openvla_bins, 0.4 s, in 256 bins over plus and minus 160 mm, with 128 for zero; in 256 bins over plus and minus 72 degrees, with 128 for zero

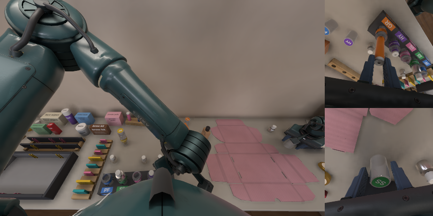R 706 193 593, 25 61 76, -55 -56 62, 48. L 17 196 377, -18 55 82, -83 36 -42, 19. Base. Head 0 41. Camera 1407, 0 -75 -66

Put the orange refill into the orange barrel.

128 128 128 128 128 128 110 128 160 156 129 128 128 35 128 128 128 128 128
